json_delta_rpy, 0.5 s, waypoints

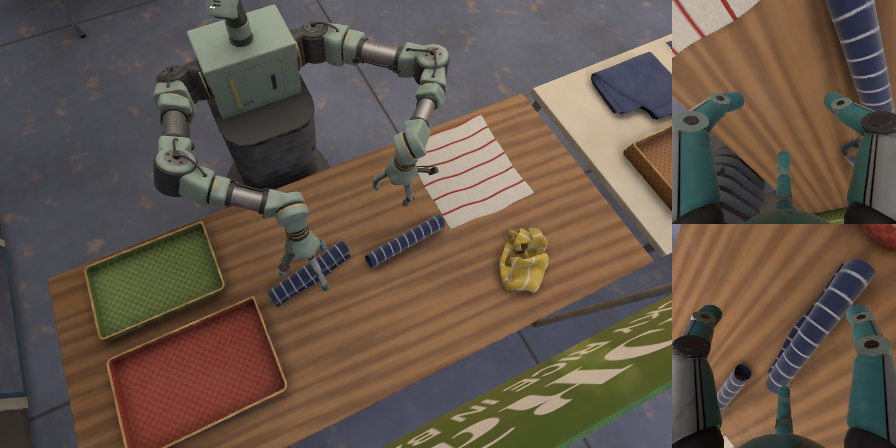R 655 -67 125, 41 0 -91, -90 -19 -40, 142, tips 0 -82 147, 71 41 147, -71 41 146. L 523 281 119, 0 0 -100, 100 4 0, 100, tips 0 58 147, 50 -29 146, -50 -29 147. Base. Camera 952 -126 1203, -34 16 -93, 41 91 1

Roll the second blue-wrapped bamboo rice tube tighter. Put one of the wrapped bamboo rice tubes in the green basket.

{"right": {"position": {"x": -15.4, "y": -36.9, "z": 0.4}, "rotation": {"roll": 0.0, "pitch": 0.2, "yaw": 0.0}, "index": {"index_x": 0.2, "index_y": 0.0, "index_z": -0.1}, "middle": {"middle_x": -0.1, "middle_y": 0.0, "middle_z": -0.1}}, "left": {"position": {"x": 0.4, "y": 0.0, "z": 0.1}, "grip": 0.71, "thumb": {"thumb_x": 0.0, "thumb_y": 0.2, "thumb_z": 0.0}, "index": {"index_x": 0.2, "index_y": 0.1, "index_z": 0.3}, "middle": {"middle_x": -0.5, "middle_y": -0.3, "middle_z": -0.1}}, "base": {"forward": 12.4, "left": 30.2, "turn_left": -0.1}}
